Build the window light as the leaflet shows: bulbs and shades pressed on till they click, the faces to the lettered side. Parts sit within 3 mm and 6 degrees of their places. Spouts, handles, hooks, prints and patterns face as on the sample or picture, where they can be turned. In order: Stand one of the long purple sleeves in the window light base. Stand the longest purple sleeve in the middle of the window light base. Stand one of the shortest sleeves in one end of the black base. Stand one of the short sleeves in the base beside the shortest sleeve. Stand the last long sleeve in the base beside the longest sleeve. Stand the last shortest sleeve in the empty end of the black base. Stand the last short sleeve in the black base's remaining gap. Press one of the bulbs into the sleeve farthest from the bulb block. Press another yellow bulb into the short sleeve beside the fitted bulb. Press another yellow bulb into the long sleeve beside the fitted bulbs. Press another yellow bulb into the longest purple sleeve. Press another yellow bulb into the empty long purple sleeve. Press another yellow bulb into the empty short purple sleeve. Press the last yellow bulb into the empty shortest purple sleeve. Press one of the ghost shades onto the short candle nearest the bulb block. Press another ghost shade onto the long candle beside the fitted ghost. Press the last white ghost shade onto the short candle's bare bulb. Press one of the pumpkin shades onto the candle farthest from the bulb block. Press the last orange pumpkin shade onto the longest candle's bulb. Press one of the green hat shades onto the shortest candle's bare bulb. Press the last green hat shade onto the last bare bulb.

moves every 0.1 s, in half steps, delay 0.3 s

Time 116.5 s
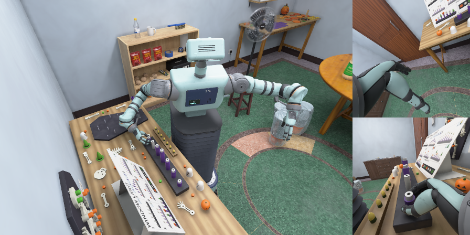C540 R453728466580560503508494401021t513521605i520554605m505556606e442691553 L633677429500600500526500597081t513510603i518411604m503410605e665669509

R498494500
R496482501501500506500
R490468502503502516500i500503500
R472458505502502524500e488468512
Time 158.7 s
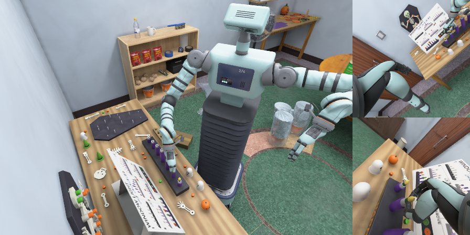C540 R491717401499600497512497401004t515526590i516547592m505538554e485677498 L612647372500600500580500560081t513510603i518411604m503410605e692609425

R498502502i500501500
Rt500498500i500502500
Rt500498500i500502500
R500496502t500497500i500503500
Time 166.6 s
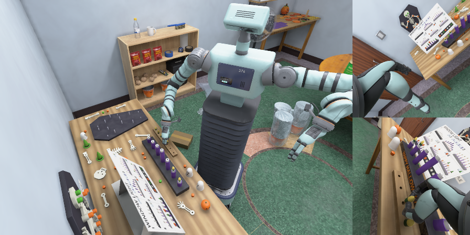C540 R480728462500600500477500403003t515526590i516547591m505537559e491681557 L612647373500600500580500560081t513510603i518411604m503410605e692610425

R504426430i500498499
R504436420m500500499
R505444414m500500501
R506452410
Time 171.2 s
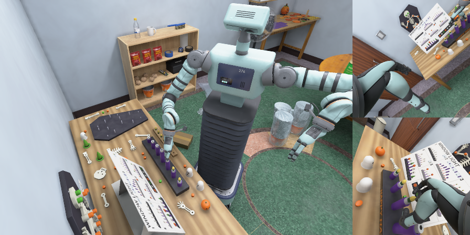C540 R487709419500600500477500403027t513512591i513567591m505536562e485683513 L612647373500600500580500560081t513510603i518411604m503410605e692609425

R499538506m500500502
R497538507
hold
Rm499499503
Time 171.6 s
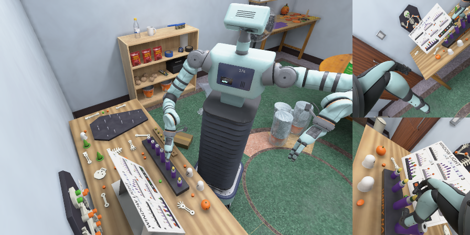C540 R487711419499600498477498403027t513512591i513567591m506537560e486683514 L613647373500600500580500560081t513510603i518411604m503410605e692610425

R497532505m499499504
R497514505
R498492502m500499504
R500484500m500499503
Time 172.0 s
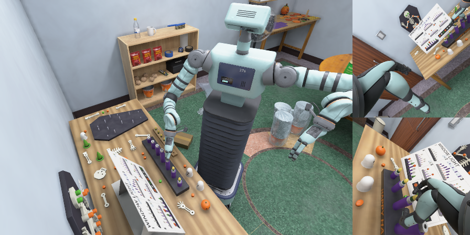C540 R487711419498600497477497403027t513512591i513567591m505537560e486683514 L613647373500600500580500560081t513510603i518411604m503410605e692610425

R500482500m500499501
Rm500500499
R501492506m500500498
hold
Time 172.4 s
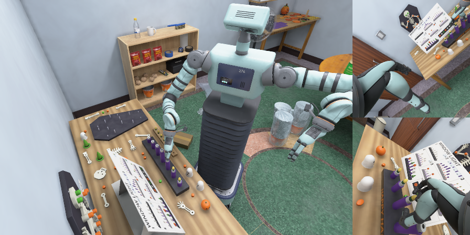C540 R487709419499600500477500403027t513512591i513567591m505536564e485683513 L612647372500600500580499560081t513510603i518411604m503410605e692610425

hold
hold
hold
hold
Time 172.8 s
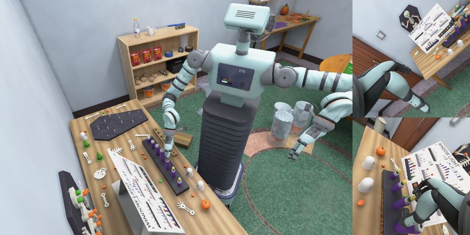C540 R487708419500600500477500403027t513512591i513567591m505536563e485683513 L612647373500600500580500560081t513510603i518411604m503410605e692609425

R500498502
hold
hold
hold
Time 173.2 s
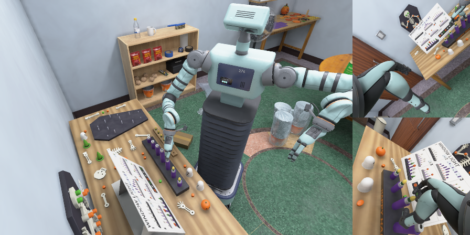C540 R487708419500600500477500403027t513512591i513567591m505536563e485683513 L612647373500600500580500560081t513510603i518411604m503410605e692609425

R499482504500500498500t500503500i500498500
R502468512t500503499i500497499m500500499
R512478534t500502500i500498500
R523496559
R524512579t500502500i500497500m500500499
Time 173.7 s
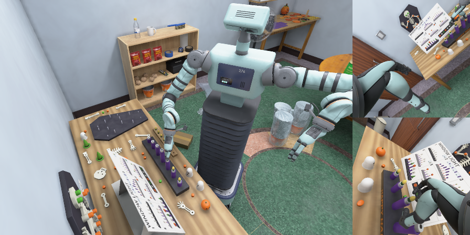C540 R487706419500600500477500403025t513513591i513566591m505536563e484682513 L612647372500600500580500560081t513510603i518411604m503410605e692609425

R518524590t500501500i500499500m500500501
R498532592i500498499m500501500
R477534591i500499500m500500501
R458534586
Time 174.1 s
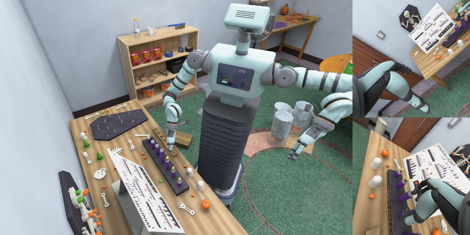C540 R492706433500600500477500403022t513515591i513563591m505536562e486685528 L612647373500600500580500560081t513510603i518411604m503410605e692609425

R449534582t500503499i500496499m500500498
R449534580t501501500i500500501m501500500
R453534579m500500501
R462536572i500502501m500500501
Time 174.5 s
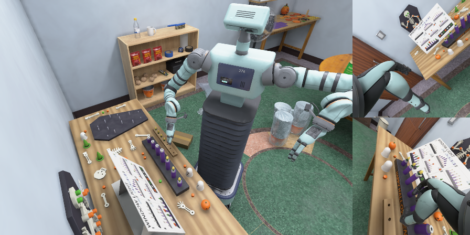C540 R486714452501600500477500403021t513516591i514562591m505536562e485681550 L612647373500600500580500560081t513510603i518411604m503410605e692610425

R474536557i500501500
R485536533
R494532513
R499518504
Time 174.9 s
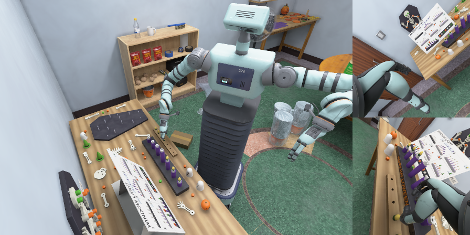C540 R477721467501600500477500403020t514517591i514562592m505536563e486675563 L612647373500600500580500560081t513510603i518411604m503410605e692610425

hold
hold
hold
hold
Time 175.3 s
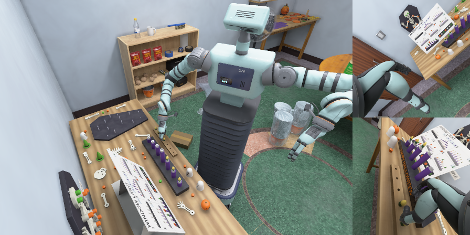C540 R475728471501600500477500403020t514517591i514562592m505536562e488674566 L612647373500600500580500560081t513510603i518411604m503410605e692610425

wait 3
R500508500t500505500i500495500
R500520500
R498526500i500495500
R498526500i500495500
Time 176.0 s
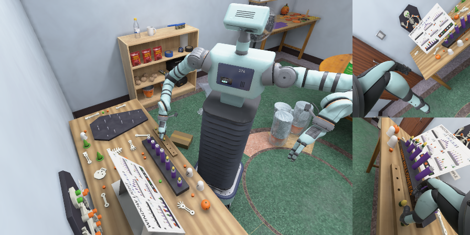C540 R475728471501600500477500403020t514517591i514562592m505536562e488674566 L612647373500600500580500560081t513510603i518411604m503410605e692610425

R500518500t500502500i500495500
R500508502i501495500
R500502502t501503500i501495500
Rt501503500i501495500
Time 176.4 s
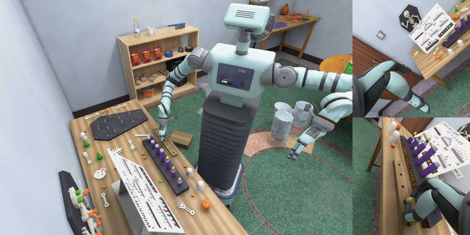C540 R475735471501600500477500403011t514522591i514555592m505536562e489677564 L612647373500600500580500560081t513510603i518411604m503410605e692610425

Rt500503500i500495500
Rt500503500i500495500
Rt500503500
Rt500501499i500498499
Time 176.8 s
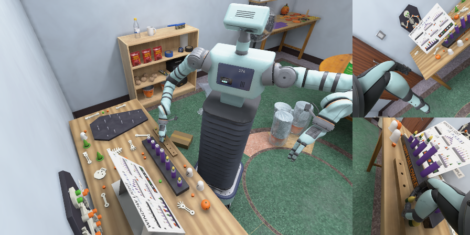C540 R475735471501600500477500403005t515525591i515549592m505536562e490677564 L612647373500600500580500560081t513510603i518411604m503410605e692610425

R500496502t500503498i501496497m500500498
R500482502498500502500m500500497
R500466500t501505498i501495498
R501448496m500500497e492494501
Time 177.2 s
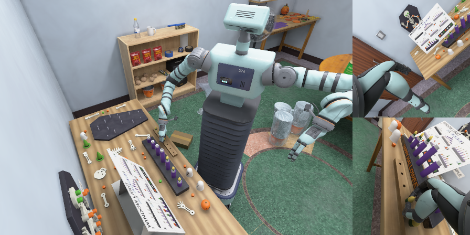C540 R475735471501600500477500403004t514526591i515548592m505536562e489677564 L612647373500600500580500560081t513510603i518411604m503410605e692610425

R502436487
R500432467m500500497
R501434445
R502440429
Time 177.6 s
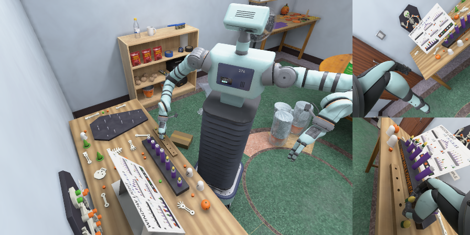C540 R475725469499600499477499403003t515526590i516547592m505536558e488675565 L612647373500600500580500560081t513510603i518411604m503410605e692610425

R500446421m500500498
R500448417
R502448418
R502448420
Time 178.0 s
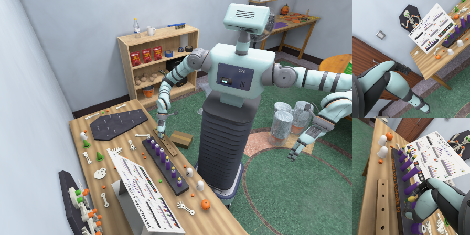C540 R475712454500600500477500403003t515526590i516547592m505536556e480676550 L612647373500600500580500560081t513510603i518411604m503410605e692610425

R501452425
R500462431
R502476441
R502500465
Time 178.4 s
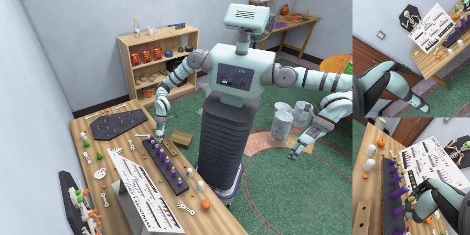C540 R475702436500600500477500403003t515526590i516547592m505536555e474676530 L612647373500600500580500560081t513510603i518411604m503410605e692609425

R500518490
R498514500
hold
R501498504
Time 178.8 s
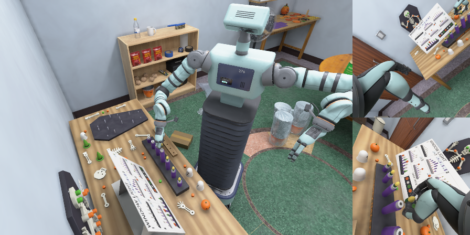C540 R475702427500600500477500403003t515526590i516547592m505536555e475676522 L612647372500600500580500560081t513510603i518411604m503410605e692609425

hold
hold
hold
hold
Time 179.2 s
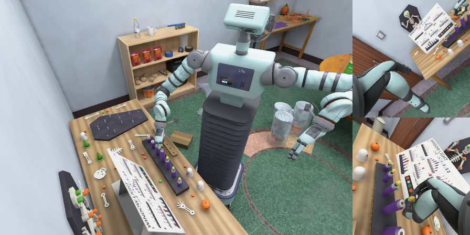C540 R475702427500600499477499403003t515526590i516547592m505536555e475676522 L612647373500600500580500560081t513510603i518411604m503410605e692609425

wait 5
R501506504
R501514504498500498500e514512508
R501516504
R501514504
R500508502
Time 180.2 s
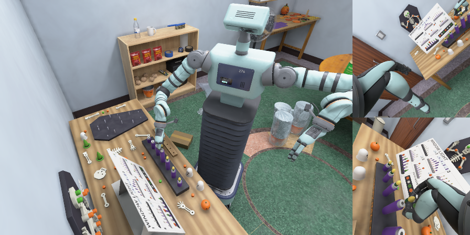C540 R475704428500600499477499403003t515526590i516547592m505536555e476677523 L612647373500600500580500560081t513510603i518411604m503410605e692609425

hold
hold
R501498504
Rt500503499m500501499
